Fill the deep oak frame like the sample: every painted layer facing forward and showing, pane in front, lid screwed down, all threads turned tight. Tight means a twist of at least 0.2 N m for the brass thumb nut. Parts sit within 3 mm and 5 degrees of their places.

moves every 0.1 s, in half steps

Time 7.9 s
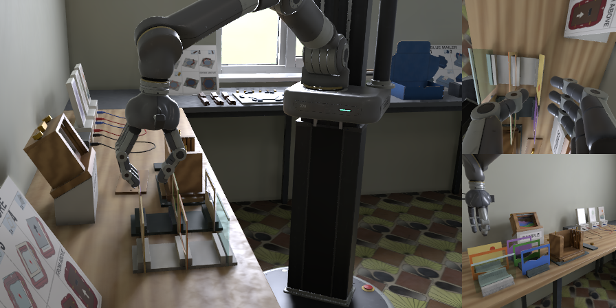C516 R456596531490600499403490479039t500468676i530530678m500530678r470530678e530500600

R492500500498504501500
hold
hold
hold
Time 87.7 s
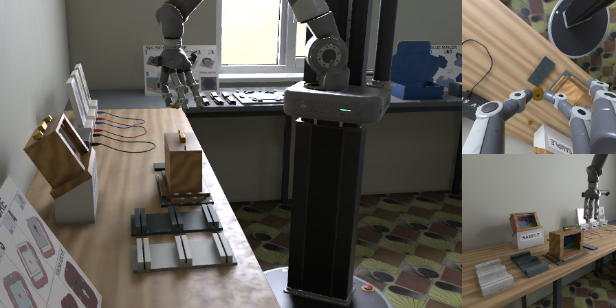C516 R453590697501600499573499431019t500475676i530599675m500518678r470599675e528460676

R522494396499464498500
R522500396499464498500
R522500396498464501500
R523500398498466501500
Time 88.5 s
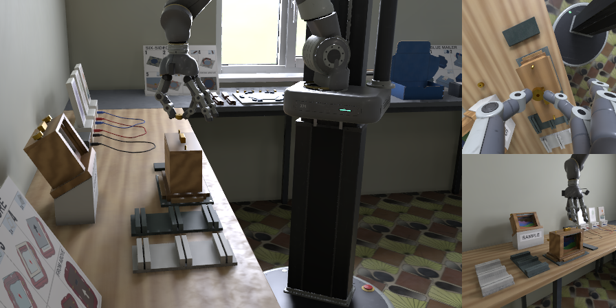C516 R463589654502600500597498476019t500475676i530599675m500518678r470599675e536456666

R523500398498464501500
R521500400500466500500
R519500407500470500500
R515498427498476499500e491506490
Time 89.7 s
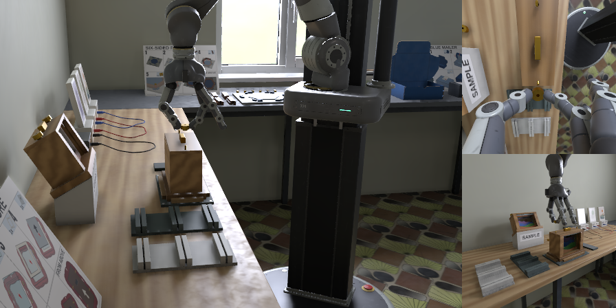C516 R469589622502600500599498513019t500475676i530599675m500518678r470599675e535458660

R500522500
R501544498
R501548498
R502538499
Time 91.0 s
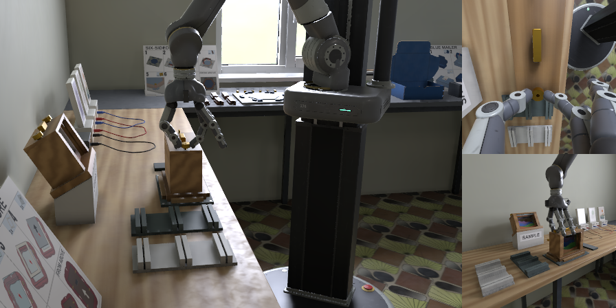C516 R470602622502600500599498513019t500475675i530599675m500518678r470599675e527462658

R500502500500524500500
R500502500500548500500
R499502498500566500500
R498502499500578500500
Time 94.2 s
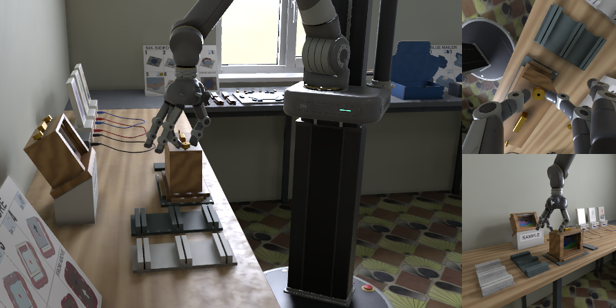C516 R469602622498600499420498440027t500472675i530599675m500522678r470599675e537462642

R500498500500394500500i500519487m500503500r500516490
R500498500500396500500i500516489r500516489
R500500500500396500500i500513490r500513490
R500500500500394500500r500509492
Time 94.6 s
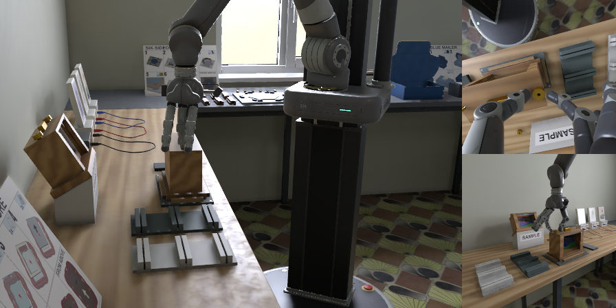C516 R469601622500600498499498400029t500473676i530620660m500525678r470620661e533461648

R502500499500394500500i500505496r500506495
R502500501500396500500i500503498
R501500502500396500500
R500500500500396500500
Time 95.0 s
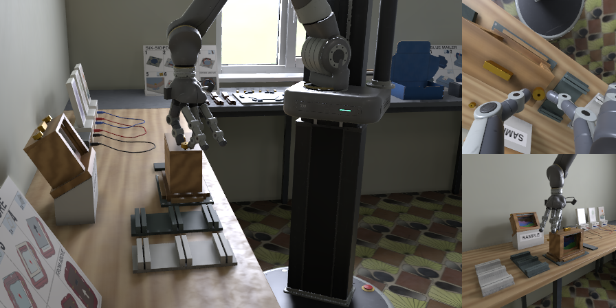C516 R469601622501600498573498431029t500473676i530624658m500525678r470624657e530461653

R500502500500402500500
R500500500500440500500i500501499
R500500500500482500500
hold
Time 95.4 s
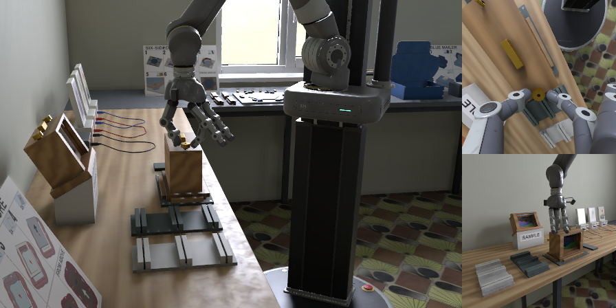C516 R469602622502600499593498463029t500473676i530623659m500525678r470624657e528461656

Ri500502498
Rt500504500m500496500
Rm500495500
Rt500504500i500502498m500495500
R500500500500502500500t500504500m500495500
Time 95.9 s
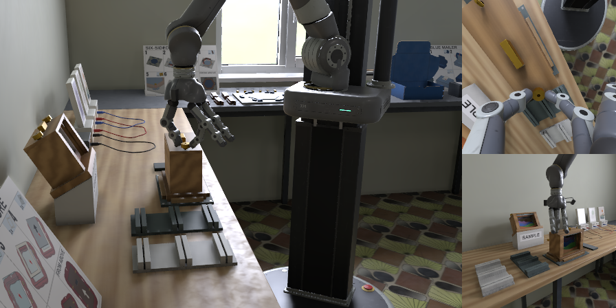C516 R469602622502600499592498462022t500476676i530623659m500521678r470624657e528461656

R500500500500508500500t500501500m500497499
R500500500500526500500t500504498i500500499m500492497r500497503
R500502500500544500500t500508497i500496503m500487495r500493506
R499502498500558500500t500509497i500493506m500486495r500493506
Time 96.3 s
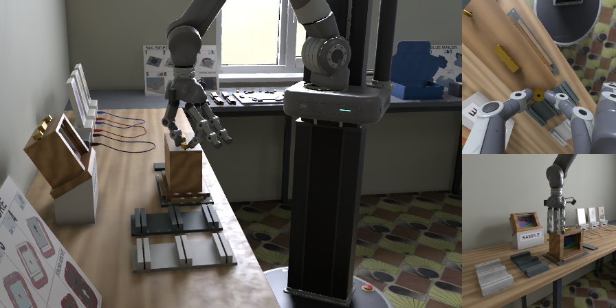C516 R469602622502600499584498445020t500477675i530618663m500520678r470622660e529461655

R499500498500568500500t500509497i500494505m500486495r500492506
R500500500500582500500i500495503m500486495r500492506
R500500500500598500500i500495503r500492506
R498500499500604500500r500492505
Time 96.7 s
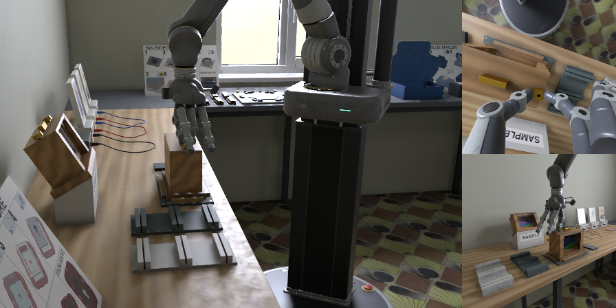C516 R469602622501600498544498410019t500477675i530609669m500519678r470613666e531461651

R498500499500604500500i500501499r500493505
R498500501500606500500e518500468
R498500501500606500500r500495503
R498500501500604500500r500501499
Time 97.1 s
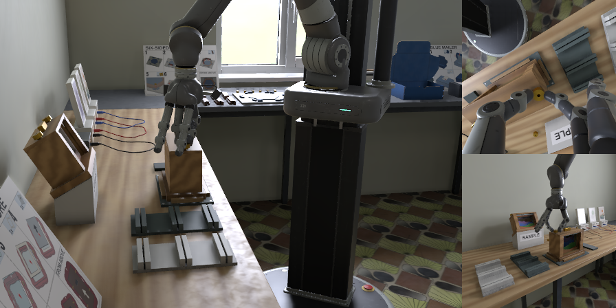C516 R469602622499600498464498407019t500477675i530603674m500519678r470606672e535461645

R499500502500604500500
R499500502500606500500r500499500
R499500502500606500500
R499500502502604499500r500496502
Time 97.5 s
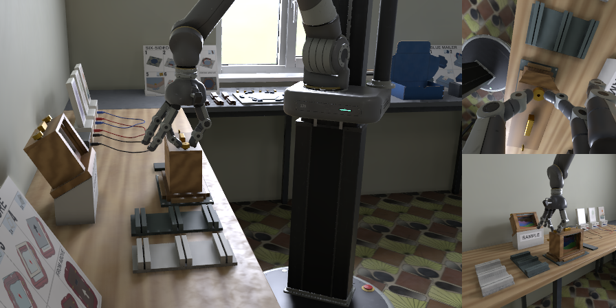C516 R469602622498600499404498472019t500477675i530603674m500519678r470604672e538462639

R499500502502598499500r500495502
R499500504500560500500
R499500504500520500500r500495502
R501500504500502500500r500495502
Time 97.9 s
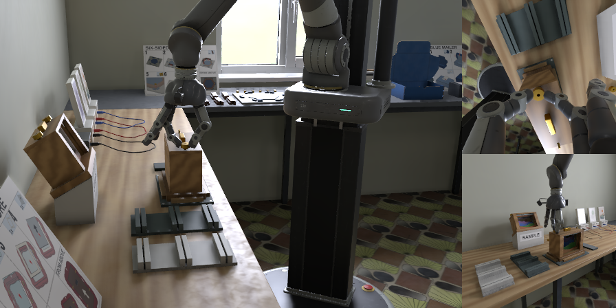C516 R469602622498600500402498519019t500477675i530603674m500519678r470598675e540464634

R501500502
Rt500507498i500504497m500490497r500498501
R501498504500496500500t500502499i500502499m500497499r500501499
R501498504500490500500t500499500i500501500m500501500r500503499
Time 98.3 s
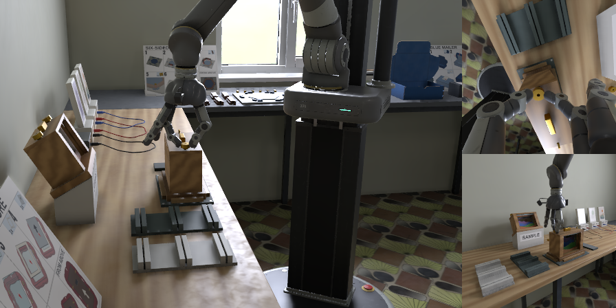C516 R469602622498600500402498518020t500476676i530602674m500520678r470595676e540464634

R499498502500472500500t500498500m500502500
R500498500500454500500t500497500m500503500
R500498500500442500500t500497500i500499500
R502500501500432500500i500504498m500503500r500504498
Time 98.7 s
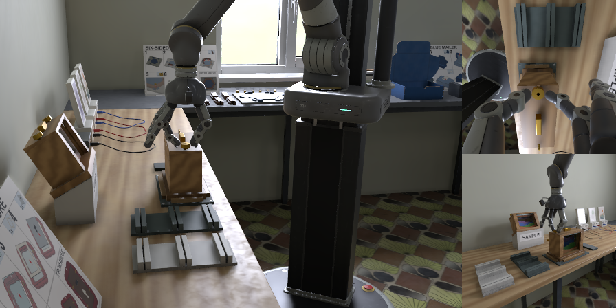C516 R469601622498600500402498481026t500473676i530602674m500523678r470598675e539463638

R502500499500416500500r500506497
R499500498500400500500i500514491m500502500r500515491
R499500498500394500500i500515489r500516490
R500500500500394500500m500501500r500516489
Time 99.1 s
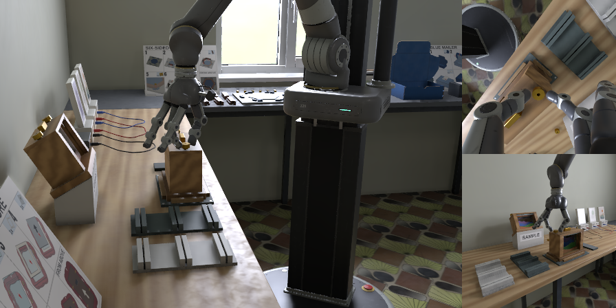C516 R469601622499600498443498418029t500472676i530616665m500525678r470614666e536461644

R501498502500394500500i500509492m500501500r500512491
R502498499500394500500i500505496r500508494
R502500499500394500500i500505496r500504496
R500502500500394500500i500505496
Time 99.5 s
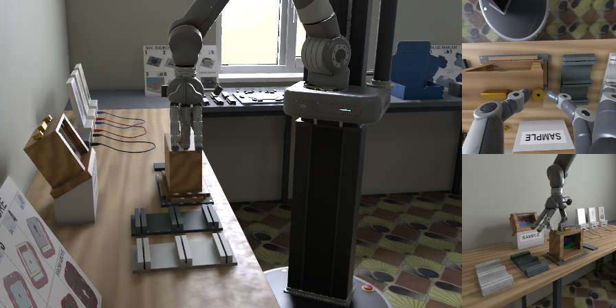C516 R469601622500600498522498402030t500472676i530621660m500525678r470622660e532461650

R501502502500394500500i500505496r500503497
R501502502500396500500
R500500500500394500500r500505496
R500500500500402500500i500502498r500505496
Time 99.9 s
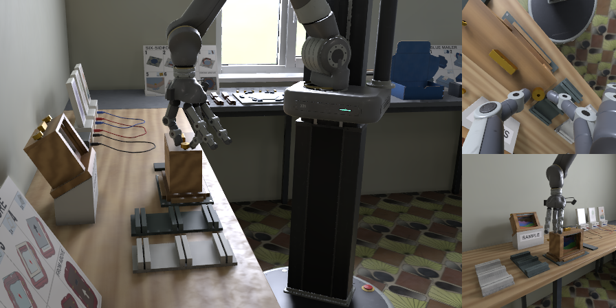C516 R469602622502600499586498449030t500472676i530623659m500526678r470623658e529461655

R500500500500440500500r500503497
R500500500500480500500
hold
Rr500503497
Rt500504500i500502498m500496500r500502498
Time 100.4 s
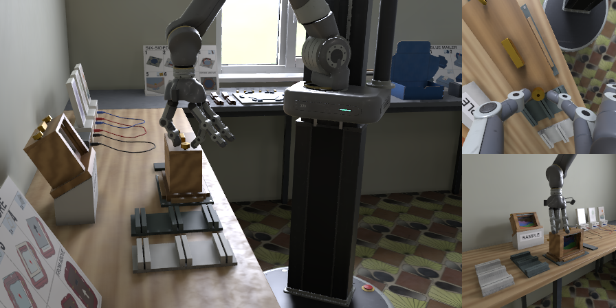C516 R469602622502600499594498465030t500472676i530623659m500526678r470622659e528461656

Rt500505500m500495500
R500502500500502500500m500495500
R500502500500504500500t500499500m500495500r500503497
R500500500500508500500t500501499m500498499
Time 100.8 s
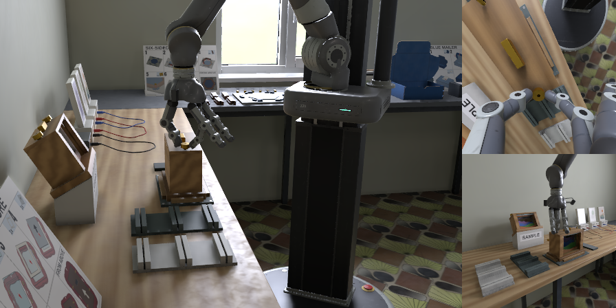C516 R469602622502600499593498463023t500475676i530622659m500521678r470621660e528461656

R502500499500526500500t500505498i500501499m500492497r500502499
R500500500500544500500t500509497i500496503m500488495r500497502
R499500498500556500500t500508498i500492506m500490497r500493506
R499500498500566500500t500508498i500492506m500489496r500492506
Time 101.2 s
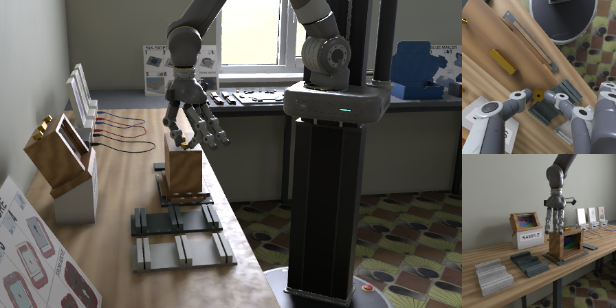C516 R469602622502600499582498442021t500476675i530617663m500520678r470619661e529461654

R500500500500584500500t500509497i500495503m500487495r500492506e514500477
R499500498500600500500i500499501r500492505
R499500498500604500500i500501499m500486495r500492505
R498500501500606500500r500492505
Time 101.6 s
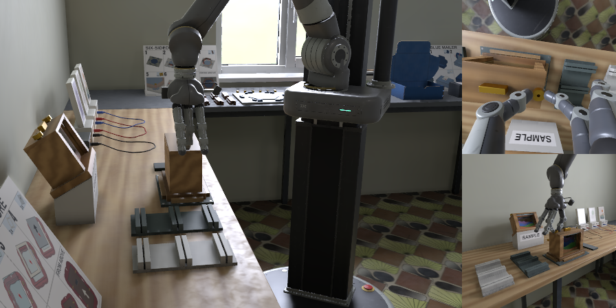C516 R469602622500600498517498401020t500476675i530607671m500520678r470608669e532461650

R498500501500606500500i500502499r500492505
R498500501500606500500i500503498r500493504
R498500501500606500500
R498500501500606500500
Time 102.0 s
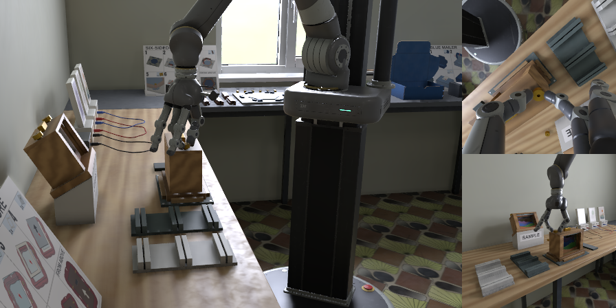C516 R469602621499600498447498415020t500476675i530605672m500520678r470601674e535462644

R497500503500608500500r500497501
R499500502500608500500
R499500502500606500500
R499500504500598500500r500497501
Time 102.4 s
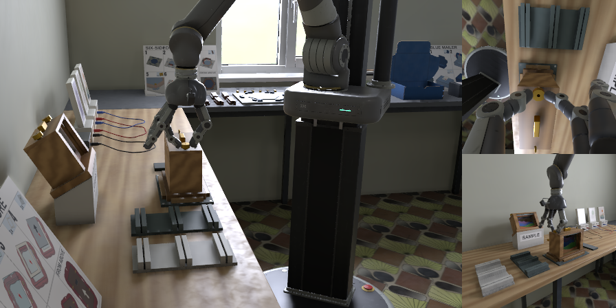C516 R469602621498600499402498481020t500476675i530605672m500520678r470597675e539463637

R499500504502560499500
R499500502502520499500
Re504502493
hold
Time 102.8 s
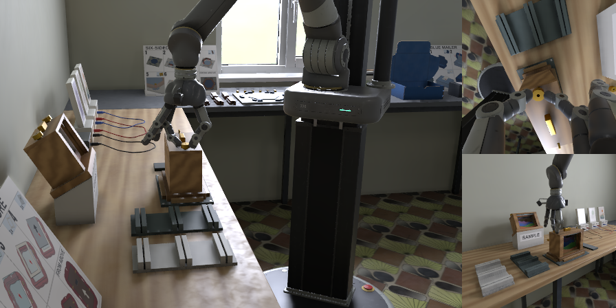C516 R469602622498600501402498519020t500476675i530605672m500519677r470595676e540464634

R501500504
Rt500507498i500502499m500491497
R501498504500496500500t500502499i500501500m500497499
R501498504500490500500t500499500m500501500
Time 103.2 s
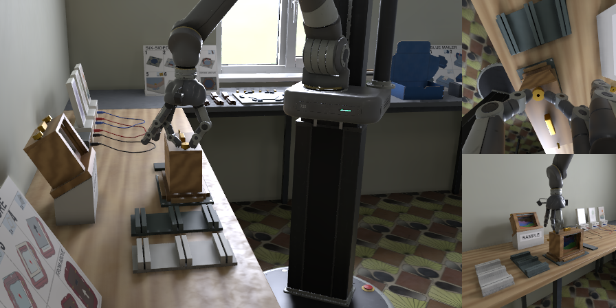C516 R469602622498600500402498519021t500475675i530606672m500520678r470595676e540464634

R501498504500472500500t500498500m500502500
R501498502500454500500t500497500m500502500
R500498500500442500500t500498500
R501500498500432500500t500499500i500507495m500503500r500510495
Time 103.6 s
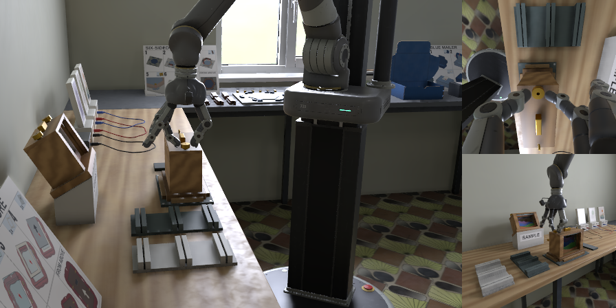C516 R469601622498600500401498488026t500473676i530605672m500522678r470595676e539463637

R501500498500416500500m500503500r500519489
R502500499500400500500i500514490m500503500r500520488
R500500500500394500500i500511492r500518488
R500500500500394500500r500511492
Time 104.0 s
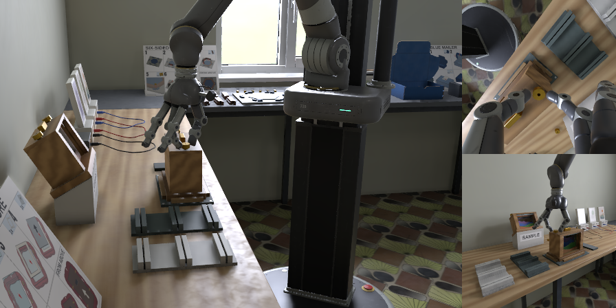C516 R469602622499600498443498418029t500473676i530615665m500525678r470618662e536462644

R500498500500394500500i500510492r500508494
R500498500500394500500i500509492
R500500500500396500500i500508493r500503498
R502502499500394500500
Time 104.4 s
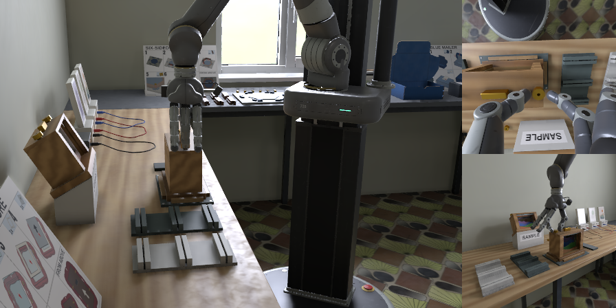C516 R469601622500600498511498401029t500473676i530620661m500525678r470624657e533461650

R502502501500394500500i500505496
R501500502500394500500i500504496
R500500500500394500500i500502498r500502498
R500502500500402500500i500501499
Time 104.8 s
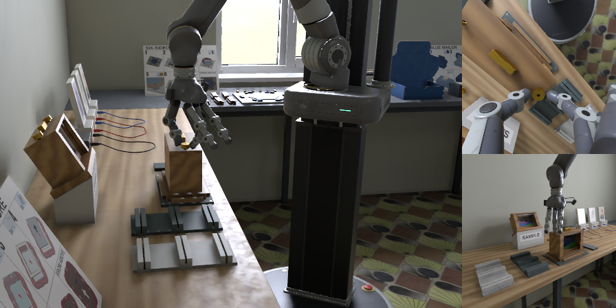C516 R469602622502600499586498449029t500473676i530624657m500525678r470623659e529461655

R500502500500440500500
hold
hold
hold
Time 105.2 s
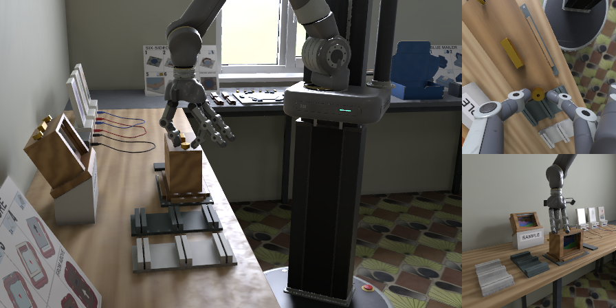C516 R469602622502600499593498464029t500473676i530625657m500525678r470623659e528462656

Rt500503500m500496500r500502498
Rt500504500m500495500
R500500500500502500500t500504500
R500500500500508500500t500499500m500495500
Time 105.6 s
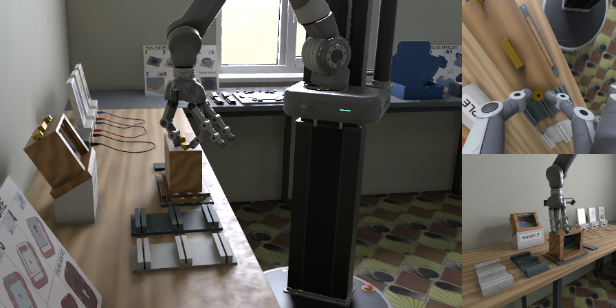C516 R469602622502600499593498462023t500475676i530625657m500522678r470622660e528462656

R500500500500526500500t500501500m500498500
R500500500500544500500t500505498i500497503m500493497r500501499
R500500500500556500500t500509497i500493506m500488495r500497503
R499500498500568500500t500509497i500493506m500486494r500493506
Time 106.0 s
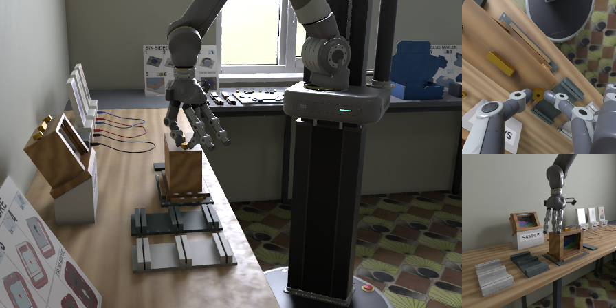C516 R469602622501600498573498432019t500477675i530620661m500519677r470620662e529461654

R500500500500584500500i500492506m500487495r500491507
R500500500500598500500t500508498i500492506r500492506
R498500501500604500500i500492506r500494504e516500470
R498500501500606500500i500492505r500495503
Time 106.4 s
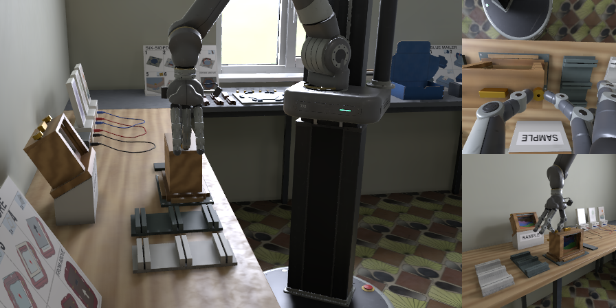C516 R469602622500600498506498400019t500477675i530611668m500519677r470610669e532461649

R500498500500606500500i500492505r500495503
R498500501500606500500i500492505r500494504
R498500501500606500500i500492504m500487496r500494504
R498500501500606500500
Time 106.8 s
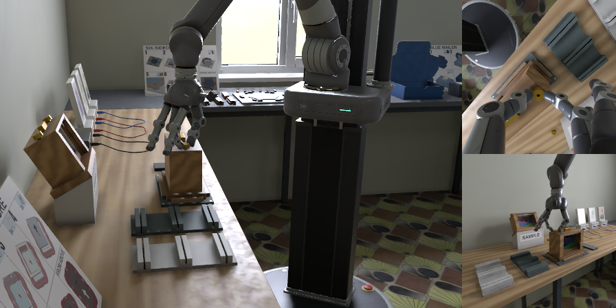C516 R469602621499600498439498421019t500477675i530603673m500519677r470604672e535462643

R499500502500606500500t500508497i500496502r500499500
R499500502500606500500i500495502
R499500502500606500500r500500499
R499500502500598500500r500497502
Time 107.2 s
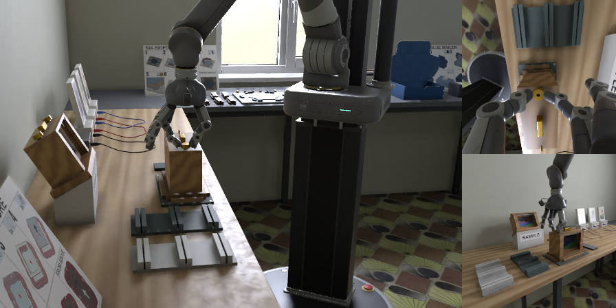C516 R469602622498600500400498491019t500477675i530596676m500519677r470603673e539463637

R501500502500560500500r500495502
R501500502500520500500
hold
Rr500497501
Rt500507498m500491497r500498501
R501498502t500502499m500497499r500500501
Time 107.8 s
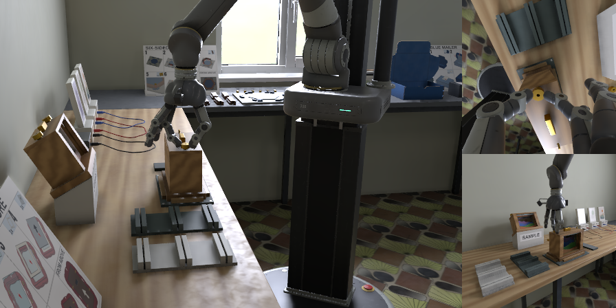C516 R469602622498600500402498519019t500476675i530595676m500519678r470596676e540464634

R501498502500492500500t500499500m500501500r500501499
R501498502500472500500t500498500m500502500r500501499
R500498500500454500500t500497500m500503500
R500498500500442500500
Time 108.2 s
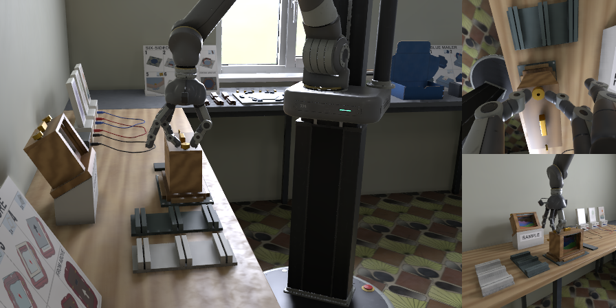C516 R469602622498600500400498494025t500473676i530595676m500522678r470597675e539463636

R500498500500432500500t500498500
R502500499500416500500t500499500i500504498m500502500r500504498
R502500499500402500500i500515492m500503500r500515492
R500500500500396500500i500520488r500520488
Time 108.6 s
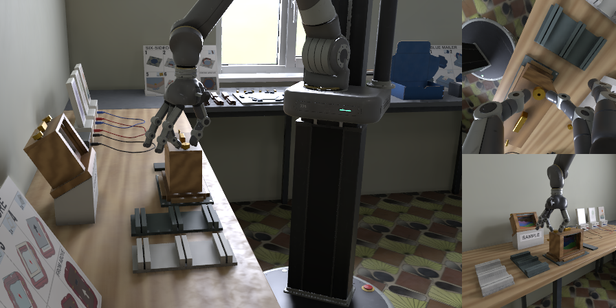C516 R469602622499600499427498432029t500472676i530604672m500524678r470606670e537462642

R499498498500394500500i500519488r500519487
R499498498500394500500i500515489r500513490
R500500500500394500500r500508494
R501500502500394500500i500506495r500504496
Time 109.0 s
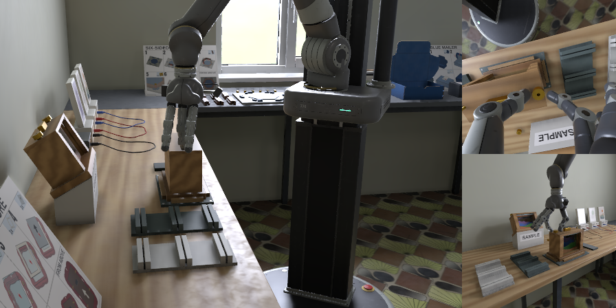C516 R469602622500600498501498400030t500472676i530621659m500525678r470624658e533461648

R501500502500394500500
R502502499500394500500i500502498
R502502499500394500500
R500502500500394500500i500501499r500503497
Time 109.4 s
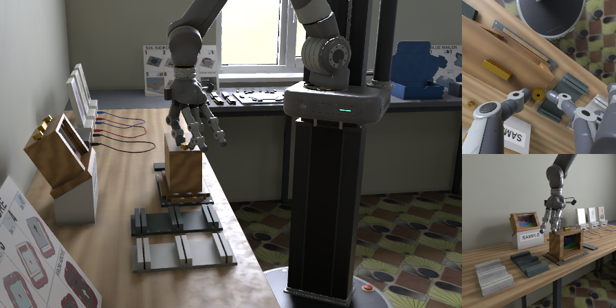C516 R469602622501600499574498433030t500472676i530624657m500525678r470619662e530461654

R501500502500402500500r500503497e489502512
R501500502500440500500r500503497
Rr500503497
hold
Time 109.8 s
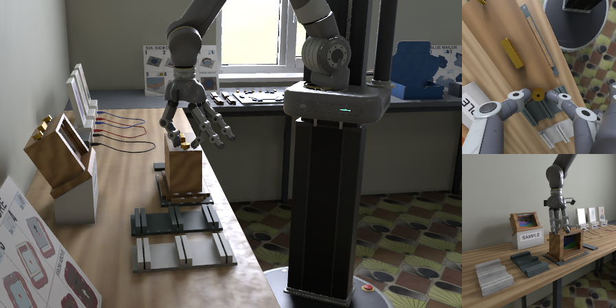C516 R470602622502600499593498464030t500472676i530625657m500525678r470616664e528461655

hold
Rt500504500m500495500r500509492
R499500498r500509492
R499502498500504500500t500504500m500495500
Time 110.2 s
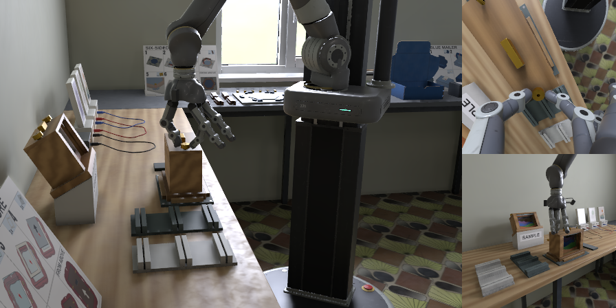C516 R469602622502600499593498463023t500475676i530625657m500521678r470619662e528461655

R500502500500508500500t500504500m500495500
R500500500500524500500t500501500m500498500
R500500500500544500500t500504498i500497503m500493497r500503497
R500500500500558500500t500508497i500494505m500487495r500499501
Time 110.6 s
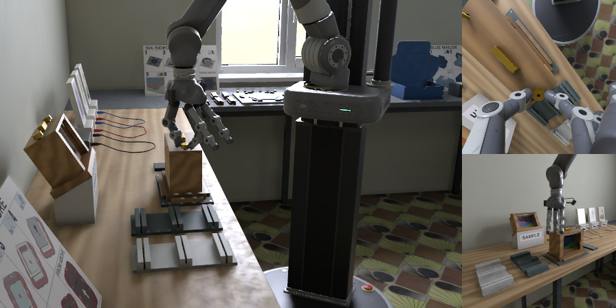C516 R469602622501600499581498442021t500476676i530623658m500520678r470619662e529461654

R500500500500566500500t500509497i500493506m500486494r500495504
R500500500500584500500t500509497i500492506m500486495r500493505
R500500500500600500500i500492506r500493505
R500498500500604500500i500492506r500493505
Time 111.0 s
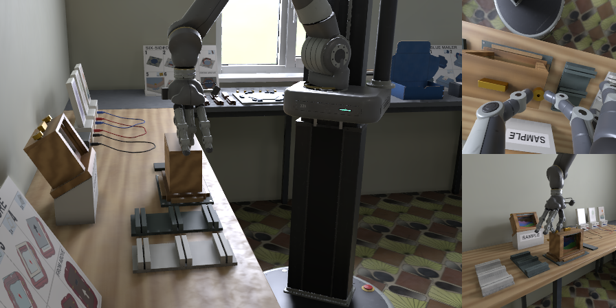C516 R469602622500600498526498403019t500477675i530614665m500519678r470612668e531461650

R500498500500606500500i500492505r500492505
R498500501500606500500i500492505
R498500501500606500500i500492505
R498500501500606500500i500492505r500496502
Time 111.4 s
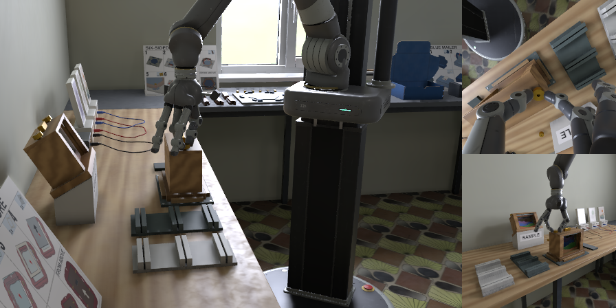C516 R469602622499600498447498415019t500477675i530604671m500519678r470604672e534462645

R501500502500606500500i500492504r500496502
R501500502500606500500i500493504r500496502
R499500502500606500500i500494503r500496502
R499500502500606500500
